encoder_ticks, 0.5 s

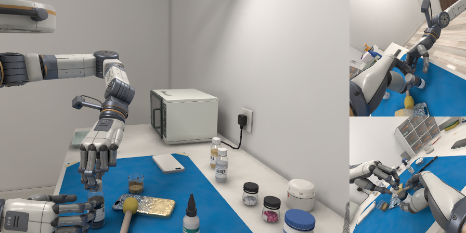R joints 2 17 -36 110 -148 23 -117, 410 94 65, 9 96 -25, 100 -9 3, 50, tips 15 14 124, 21 79 125, 4 79 125, -12 80 121, -28 82 109. L joints 98 67 -110 111 119 -36 -43, 416 130 100, 7 -17 -98, -36 91 -18, 19, tips 15 -28 125, 24 -61 126, 5 -63 125, -10 -43 55, -22 -42 51. Torso joints 474. Camera 842 -260 370, -49 84 -22, 86 50 0
2075,2236,1637,3302,368,2311,714,50,15,14,124,21,79,125,4,79,125,-12,80,121,-28,82,109,3158,2810,797,3315,3401,1640,1559,19,15,-28,125,24,-61,126,5,-63,125,-10,-43,55,-22,-42,51,474

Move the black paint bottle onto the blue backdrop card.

2075,2236,1637,3302,368,2312,714,50,15,14,124,21,80,125,4,79,125,-12,80,121,-28,82,110,3157,2810,795,3315,3399,1641,1560,51,15,-15,125,24,-80,125,6,-80,125,-10,-41,61,-21,-39,55,474
